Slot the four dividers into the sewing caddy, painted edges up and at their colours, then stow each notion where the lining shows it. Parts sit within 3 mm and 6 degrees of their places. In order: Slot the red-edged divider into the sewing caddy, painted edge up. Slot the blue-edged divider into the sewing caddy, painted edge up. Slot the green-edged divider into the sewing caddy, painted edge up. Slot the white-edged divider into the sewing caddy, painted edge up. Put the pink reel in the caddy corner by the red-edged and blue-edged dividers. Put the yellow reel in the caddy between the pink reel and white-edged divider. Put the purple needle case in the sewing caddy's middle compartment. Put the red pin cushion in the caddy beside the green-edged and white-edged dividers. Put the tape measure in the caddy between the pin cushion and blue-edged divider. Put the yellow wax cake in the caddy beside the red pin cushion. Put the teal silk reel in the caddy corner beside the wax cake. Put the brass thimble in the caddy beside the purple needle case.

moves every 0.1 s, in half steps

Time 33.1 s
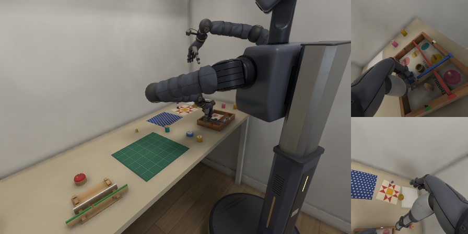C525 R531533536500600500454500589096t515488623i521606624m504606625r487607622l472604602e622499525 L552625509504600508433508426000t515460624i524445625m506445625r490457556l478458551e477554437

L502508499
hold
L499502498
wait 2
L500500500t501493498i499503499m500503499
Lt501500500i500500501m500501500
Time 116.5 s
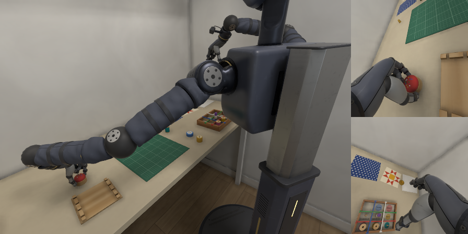C525 R559533512500600500454500589096t515488623i521606624m504606625r487607622l472604602e649502499 L392627385500600500479500402028t515484625i515425625m506457574r490460566l479461560e459566354

Lt500496500i500505500
Lt500497499i500503499
Lt501492499i501508499m500500498r500500499l500500499
Lt501486497i502513497m500500497r500500497l500500497
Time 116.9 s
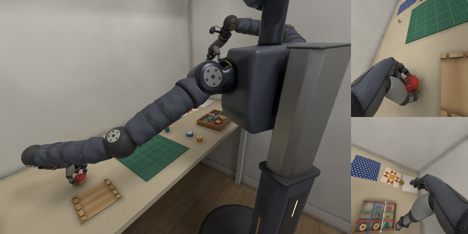C525 R559533512500600500454500589096t515488623i521606624m504606625r487607622l472604602e649502499 L392627385500600500479500402026t515483625i515427625m506457573r490460565l479461559e459566354

Lt501485497i502514497m500500497l501500497
L500492500t500484497i501515497m500500497r500500497
L500480500m500500497r500500497l501499497
L505460504m500500497
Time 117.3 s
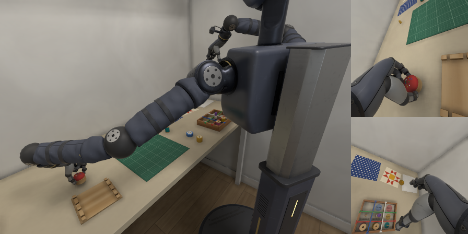C525 R559533512500600500454500589096t515488623i521606624m504606625r487607622l472604602e649502499 L392625385500600500479500402025t515482624i515427625m506457570r490460562l479461556e459565353

L516434513t501485498m500500497r500500497
L536422529m500500497r500500497l500500498
L558426548500498500500
L577446562m500500497r500499497l500500498
